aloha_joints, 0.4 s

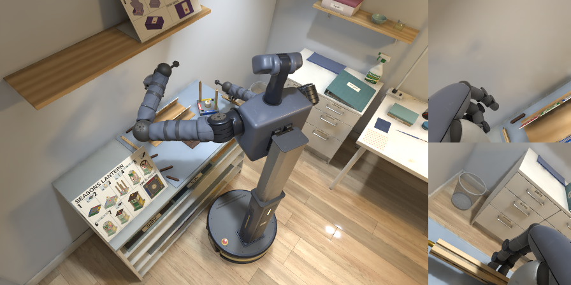R joints 38 3 -36 52 -13 -87 96, 622 -200 61, 0 0 -100, 38 -93 0, 11, tips 15 30 124, 24 56 125, 6 57 125, -10 40 57, -21 40 52. L joints 68 62 -54 109 51 -92 62, 561 350 405, 0 0 -100, -91 -42 0, 54, tips 15 1 124, 15 -94 125, 6 -43 75, -10 -40 66, -21 -39 60. Torso joints 876. Base. Camera -554 613 1415, 52 -31 -79, -46 -89 4
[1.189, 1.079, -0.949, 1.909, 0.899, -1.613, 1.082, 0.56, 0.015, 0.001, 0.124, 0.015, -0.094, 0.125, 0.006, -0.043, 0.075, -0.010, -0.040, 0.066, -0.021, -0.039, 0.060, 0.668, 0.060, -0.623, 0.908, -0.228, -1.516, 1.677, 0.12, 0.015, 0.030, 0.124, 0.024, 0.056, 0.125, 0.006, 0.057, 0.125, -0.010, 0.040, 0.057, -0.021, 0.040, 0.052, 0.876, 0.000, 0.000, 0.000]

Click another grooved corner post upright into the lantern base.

[1.188, 1.079, -0.950, 1.908, 0.898, -1.611, 1.082, 0.56, 0.015, 0.001, 0.124, 0.015, -0.094, 0.126, 0.007, -0.043, 0.074, -0.010, -0.040, 0.066, -0.021, -0.039, 0.059, 0.712, 0.128, -0.610, 1.221, -0.175, -1.809, 1.561, 0.00, 0.016, 0.042, 0.121, 0.022, 0.049, 0.123, 0.006, 0.051, 0.123, -0.010, 0.042, 0.056, -0.021, 0.041, 0.051, 0.877, 0.000, 0.000, 0.000]
